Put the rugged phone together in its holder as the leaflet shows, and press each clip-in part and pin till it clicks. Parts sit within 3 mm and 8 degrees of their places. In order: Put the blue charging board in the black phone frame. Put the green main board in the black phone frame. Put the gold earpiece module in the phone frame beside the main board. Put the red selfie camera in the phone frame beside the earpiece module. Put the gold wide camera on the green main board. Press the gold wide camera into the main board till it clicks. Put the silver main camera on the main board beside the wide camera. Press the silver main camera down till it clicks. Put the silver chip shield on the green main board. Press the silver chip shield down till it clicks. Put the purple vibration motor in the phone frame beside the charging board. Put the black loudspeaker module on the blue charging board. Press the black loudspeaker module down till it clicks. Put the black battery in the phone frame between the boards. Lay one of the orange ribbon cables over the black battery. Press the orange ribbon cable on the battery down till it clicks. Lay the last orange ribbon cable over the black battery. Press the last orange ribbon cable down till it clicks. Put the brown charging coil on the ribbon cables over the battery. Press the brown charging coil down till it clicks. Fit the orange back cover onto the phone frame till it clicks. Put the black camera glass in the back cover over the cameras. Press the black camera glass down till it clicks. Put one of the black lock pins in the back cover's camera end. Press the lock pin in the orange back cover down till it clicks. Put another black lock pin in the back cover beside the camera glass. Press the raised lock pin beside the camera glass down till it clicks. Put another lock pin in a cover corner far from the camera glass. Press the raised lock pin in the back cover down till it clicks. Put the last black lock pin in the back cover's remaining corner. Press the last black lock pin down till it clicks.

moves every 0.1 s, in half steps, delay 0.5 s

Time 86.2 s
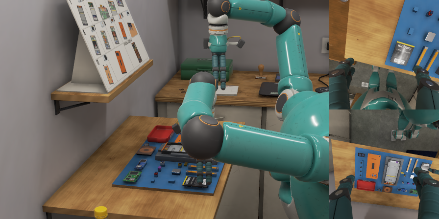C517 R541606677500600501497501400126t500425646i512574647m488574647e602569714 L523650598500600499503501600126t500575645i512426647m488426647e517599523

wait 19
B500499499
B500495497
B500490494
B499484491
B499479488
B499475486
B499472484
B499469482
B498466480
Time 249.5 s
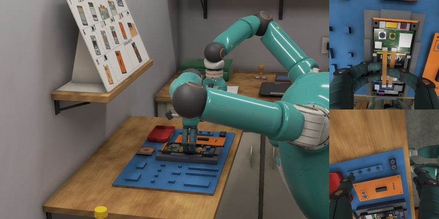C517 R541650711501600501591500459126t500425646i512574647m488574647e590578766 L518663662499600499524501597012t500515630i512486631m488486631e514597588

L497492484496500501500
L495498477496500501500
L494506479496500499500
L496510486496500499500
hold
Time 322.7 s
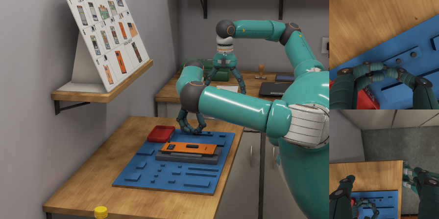C517 R555638757500600501597500476126t500425646i512574647m488574647e622593787 L521668717495600503571506430002t500511630i512490631m488494630e520611640

L500494500
L500488500
L500482500
L496470492
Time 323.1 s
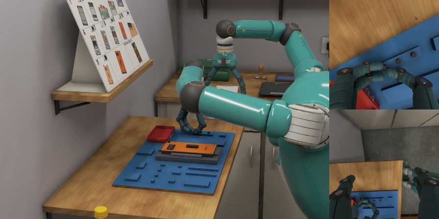C517 R555638757500600501597500476126t500425646i512574647m488574647e622593787 L521668717495600503571506430002t500511630i512490631m488494629e520611640

L491460482
L482456459
L472456437
L461462416
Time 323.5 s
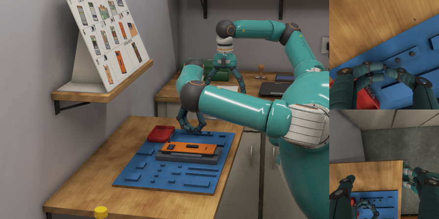C517 R555638757500600501597500476126t500425646i512574647m488574647e622593787 L521665716495600503571506430001t500511630i512490631m488494629e520610640

L456474406
L454484401e476490402
L454490401
L454496399
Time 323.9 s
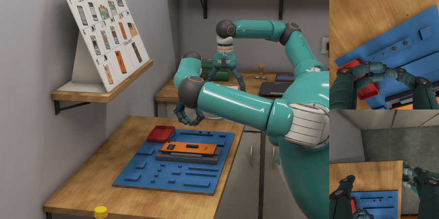C517 R555638757500600501597500476126t500425646i512574647m488574647e622593787 L517656708494600503571506430001t500511630i512490631m488494629e517605631

L456500402
L456508406
L461512416
L470518436
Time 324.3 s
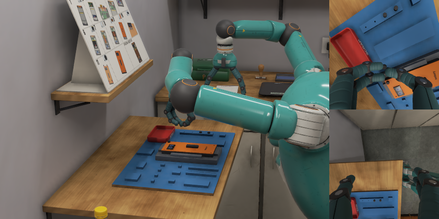C517 R555638757500600501597500476126t500425646i512574647m488574647e622593787 L506652685495600503571506430001t500511630i512490631m488494629e512603611

L480522458
L490520480
L497516495
L500510500
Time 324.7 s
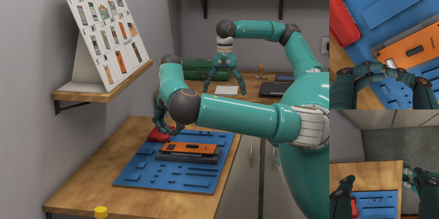C517 R555638756500600501597500476126t500425646i512574647m488574647e622593787 L498653667495600503571506430001t500511630i512490631m488494629e511605591

L500506500
L500502500
hold
hold
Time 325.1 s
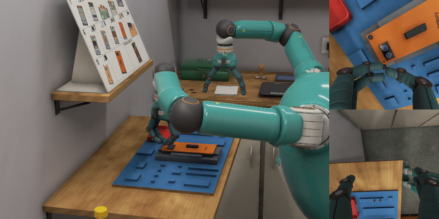C517 R555638757500600501597500476126t500425646i512574647m488574647e622593787 L495657662496600503571505430001t500511630i512490631m488494629e512608586

hold
hold
L499504504
L498508506501498498500
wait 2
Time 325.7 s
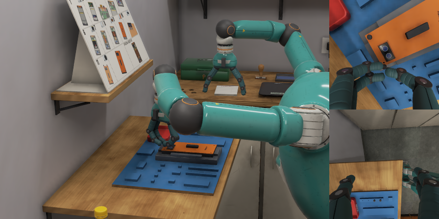C517 R555638757500600501597500476126t500425646i512574647m488574647e622593787 L495658662496600503571505430001t500511630i512490631m488494629e511608586

hold
hold
hold
L501498498500502500500
hold
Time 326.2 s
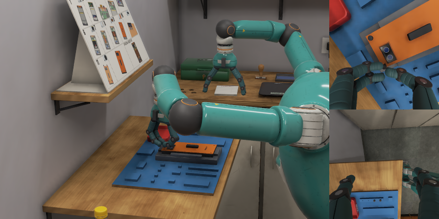C517 R555638757500600501597500476126t500425646i512574647m488574647e622593787 L495659662496600503571505430001t500511630i512490631m488494629e511609587

hold
hold
L500502500
Lt500497499i500505497
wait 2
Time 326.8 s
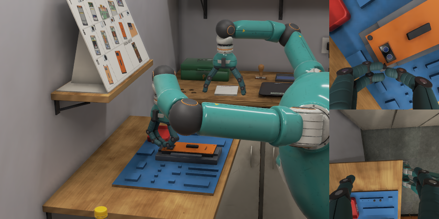C517 R555638757500600501597500476126t500425646i512574647m488574647e622593787 L495659662496600503571505430001t500511630i512490631m488494629e511608586

hold
L500502500
L500504500
L500504500e501496496
Le502492501
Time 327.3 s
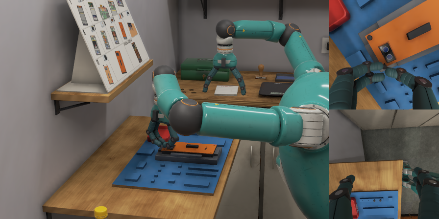C517 R555638757500600501597500476126t500425646i512574647m488574647e622593787 L495659662496600503571505430001t500511630i512490631m488494629e511609586

Re500498500 L500502500
L499502502
L500508500500500500500
hold
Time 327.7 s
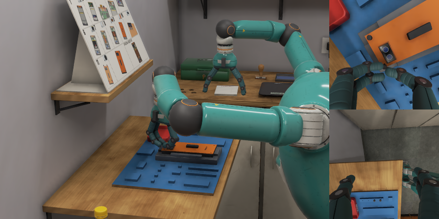C517 R555638757500600501597500476126t500425646i512574647m488574647e622593787 L495660662496600503571505430001t500511630i512490631m488494629e511608586

L500502500
L500504500
hold
hold
